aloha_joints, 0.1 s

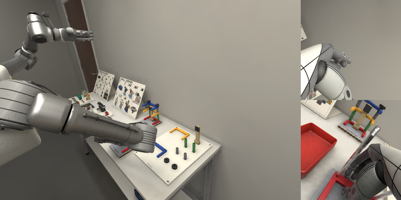R joints 45 32 -90 107 6 -82 114, 542 -47 35, 4 8 -100, 98 -21 2, 25, tips 15 30 134, 26 71 136, 7 71 135, -11 46 62. L joints 71 66 -20 131 -133 85 -31, 583 133 693, 66 -75 -11, -74 -67 12, 104, tips 9 10 133, 25 -112 135, 7 -113 135, -11 -113 131. Torso joints 898. Base. Camera 8 -705 684, 72 55 -42, 57 -81 -9
[1.247, 1.144, -0.349, 2.282, -2.318, 1.485, -0.547, 1.00, 0.009, 0.010, 0.133, 0.025, -0.112, 0.135, 0.007, -0.113, 0.135, -0.011, -0.113, 0.131, 0.789, 0.560, -1.567, 1.861, 0.103, -1.430, 1.983, 0.24, 0.015, 0.030, 0.134, 0.026, 0.071, 0.136, 0.007, 0.071, 0.135, -0.011, 0.046, 0.062, 0.898, 0.000, 0.000, 0.000]

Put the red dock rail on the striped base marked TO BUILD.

[1.246, 1.144, -0.349, 2.283, -2.318, 1.485, -0.546, 1.00, 0.009, 0.010, 0.133, 0.025, -0.112, 0.135, 0.006, -0.113, 0.135, -0.011, -0.113, 0.131, 0.828, 0.583, -1.552, 1.940, 0.148, -1.487, 1.978, 0.28, 0.015, 0.028, 0.134, 0.026, 0.073, 0.135, 0.007, 0.073, 0.135, -0.011, 0.045, 0.068, 0.899, 0.000, 0.000, 0.000]
